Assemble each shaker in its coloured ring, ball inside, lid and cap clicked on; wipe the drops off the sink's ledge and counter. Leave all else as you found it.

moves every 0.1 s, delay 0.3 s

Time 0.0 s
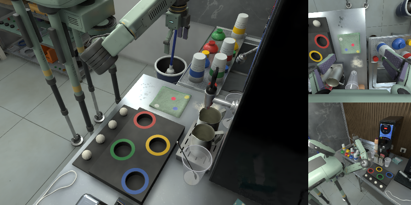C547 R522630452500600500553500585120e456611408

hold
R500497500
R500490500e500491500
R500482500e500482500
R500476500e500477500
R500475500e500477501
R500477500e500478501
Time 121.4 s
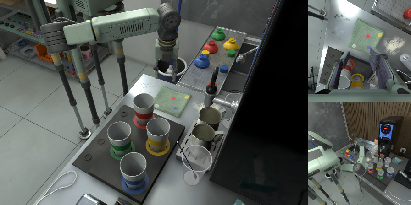C547 R514650432499600500599501490056e424599417

R534510547501516500500e557505493
R533510546500516500500e557503498
R533511547500517499500e560508501
R533511547500517499500e559503507
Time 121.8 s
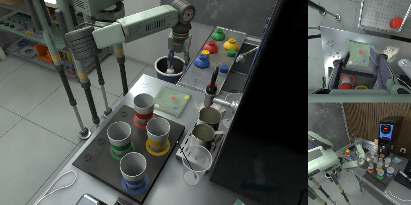C547 R528655452500600500594500467056e445601412

R534511548501517499500e560505511
R533510547500516499500e558506515
R534510547500516499500e557503521
R533510546500516499500e552499525
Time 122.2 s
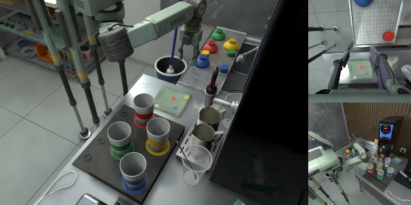C547 R541659472499600499584500446056e470603413

R534510547501517499500e553509527
R533511546501517499500e550512529
R532512543500515499500e544507532
R523514532500511499500
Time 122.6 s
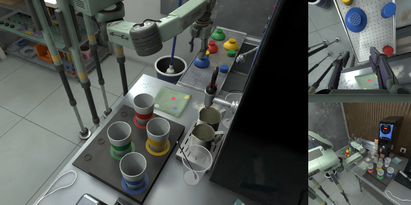C547 R555664492499600499569500428056e494604422

R514517519500507499500
R506512506
R502504501
hold
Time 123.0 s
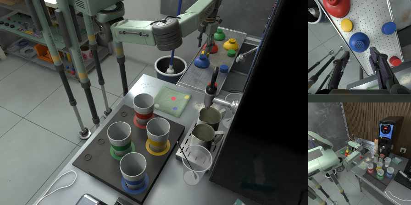C547 R566669508499600499554500416056e513607434

hold
hold
R501505499
R501511499
R501520500
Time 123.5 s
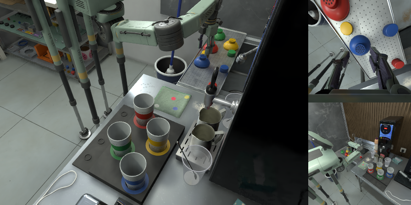C547 R567671509500600500553500415056e515608436

R501524500
R501522499
R501515500
R500507500
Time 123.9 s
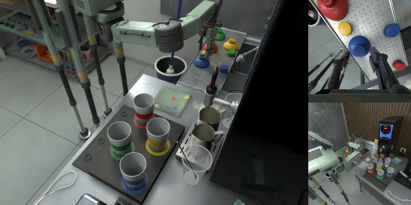C547 R567676509500600500553500415056e515610435

hold
R500500500
R500500500500500500460
R500500500500500500460
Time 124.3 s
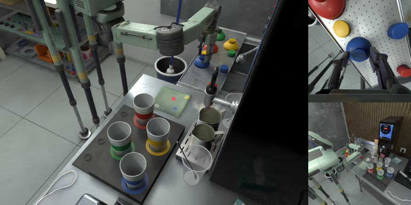C547 R568682509500600500553500415056e516613435

R500500500500500500460
R500500500500500500460
R500500500500500500460
hold
